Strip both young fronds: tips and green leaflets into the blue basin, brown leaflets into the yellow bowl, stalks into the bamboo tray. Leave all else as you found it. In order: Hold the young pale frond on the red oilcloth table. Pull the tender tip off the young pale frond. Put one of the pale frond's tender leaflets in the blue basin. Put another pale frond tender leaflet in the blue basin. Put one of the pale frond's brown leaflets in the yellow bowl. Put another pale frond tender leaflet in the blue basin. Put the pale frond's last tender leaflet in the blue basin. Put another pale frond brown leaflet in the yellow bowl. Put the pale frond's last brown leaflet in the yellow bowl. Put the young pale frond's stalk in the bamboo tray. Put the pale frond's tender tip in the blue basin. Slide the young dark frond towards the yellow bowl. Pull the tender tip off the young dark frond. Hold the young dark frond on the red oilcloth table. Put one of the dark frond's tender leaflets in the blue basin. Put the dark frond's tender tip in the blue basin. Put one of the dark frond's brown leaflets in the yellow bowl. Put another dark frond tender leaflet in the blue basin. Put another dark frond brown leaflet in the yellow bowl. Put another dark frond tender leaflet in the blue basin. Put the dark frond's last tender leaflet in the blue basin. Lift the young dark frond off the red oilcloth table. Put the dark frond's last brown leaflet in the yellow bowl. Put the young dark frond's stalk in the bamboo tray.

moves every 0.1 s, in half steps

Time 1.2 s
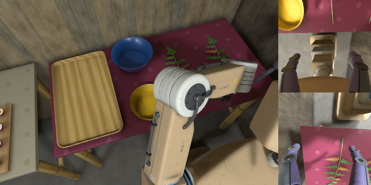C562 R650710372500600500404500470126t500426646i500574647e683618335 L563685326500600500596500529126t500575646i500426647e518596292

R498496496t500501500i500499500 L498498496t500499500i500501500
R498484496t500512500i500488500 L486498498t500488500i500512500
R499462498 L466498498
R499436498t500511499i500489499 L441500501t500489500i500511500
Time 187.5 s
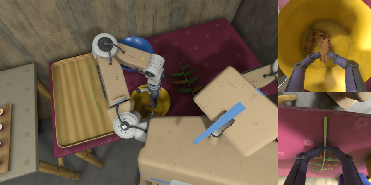C562 R566740358486591539406500467000t500492646i500509646e618644336 L506735354496599488477510597018t500517646i500483647e461641365

hold
hold
hold
L503498501
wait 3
Lt500497499i500506498
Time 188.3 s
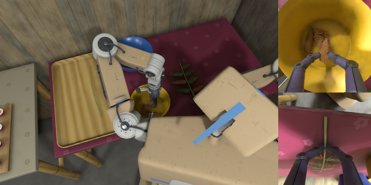C562 R566740358486591539406500467000t500492646i500509646e618644336 L506736355496599488477510597018t500517646i500483647e461641365

L501500497t500501500i500501500
Lt500502500i500498500
L504496498t500504500i500495500
L508478503
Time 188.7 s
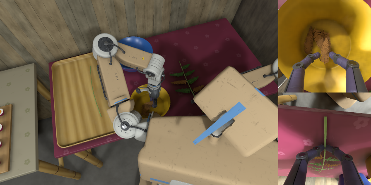C562 R566740358486591539406500467000t500492646i500509646e618644336 L506736355496599488477510597022t500520646i500481647e461641365

L512456512
L527440529
L544434546502500499500
Rt500507497i500490496 L555442560503496496500
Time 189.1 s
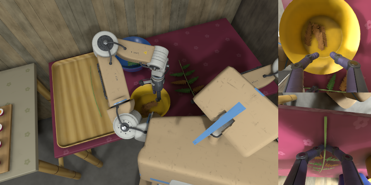C562 R566740358486591540406500467000t500492646i500509646e618644336 L512725361496599489477510597028t500522646i500478647e464635363

L560458567506492493500
L562474570507492492500e553490504
L565482573507490492500
L566492575509490491500
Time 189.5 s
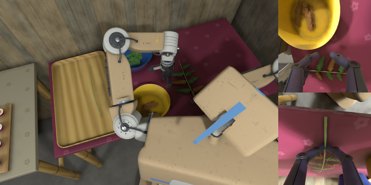C562 R566740358486591539406500467000t500492646i500509646e618644336 L525718377502600492471508595028t500522646i500478647e475633363

L566500575509490491500t500501500
L564506576509488491500
L564512576511488490500
L563518574510490489500
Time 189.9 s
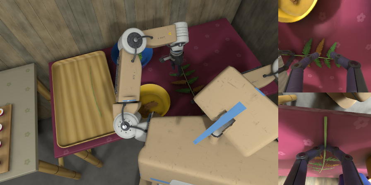C562 R566740358486591539406500467000t500492646i500509646e618644336 L540719394509600498464505593029t500523646i500478647e489637366

L563526572510490489500
L563536572511488490500
L557544564509490491500
L542556547506494495500
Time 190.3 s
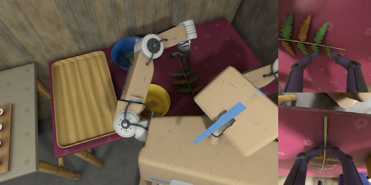C562 R566740358486591539406500467000t500492646i500509646e618644336 L554727410516599503457504590029t500523646i500478647e504647367

L523564527
L510558511
L501542502
L499522498
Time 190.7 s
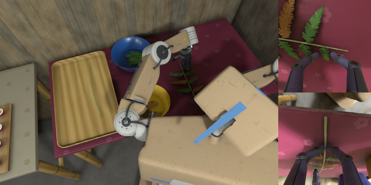C562 R566740358486591539406500467000t500492646i500509646e618644336 L557739414516599505456503590029t500523646i500478647e510657368

hold
L498498496
hold
hold
hold
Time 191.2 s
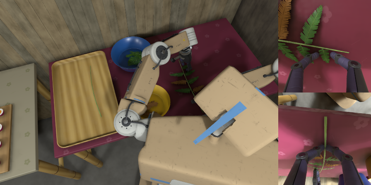C562 R566740358486591539406500467000t500492646i500509646e618644336 L557740414516599505456502590029t500523646i500478647e509657368

L497498495
hold
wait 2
Lt500495500i500506500
hold
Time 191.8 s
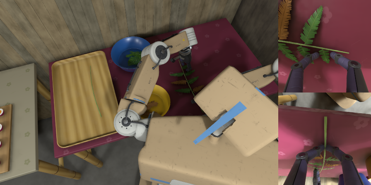C562 R566740358486591539406500467000t500492646i500509646e618644336 L557740414516599505456502590027t500522646i500478647e509657368

Lt500495500
hold
Lt500497499i500506498
hold
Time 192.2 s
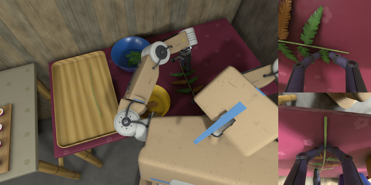C562 R566740358486591539406500467000t500492646i500509646e618644336 L557740414516599505456502590020t500519646i500482647e509657368

Lt500496499i500507498
hold
hold
Lt500493497i500510496
Lt500492497i500511496
Li500512496
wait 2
L496498497
L497498499
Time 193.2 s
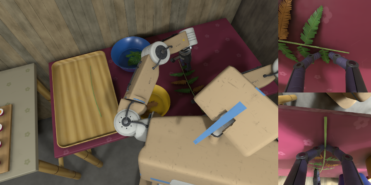C562 R566740358486591539406500467000t500493646i500509646e618644336 L556740414516599505456502590018t500518646i500483647e509657368

L498496501
L497494504
L496494506
Rt500508496i500489495 L496494506
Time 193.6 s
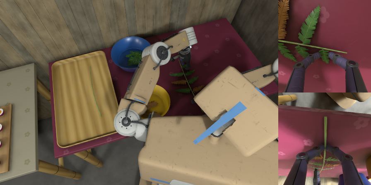C562 R566740358486591539406500467000t500493646i500509646e618644336 L556739415516599505456502590018t500518646i500483647e510657368

Rt500507496i500490496 L496492506
L494486507
Rt500507497 L485472505
L470456503
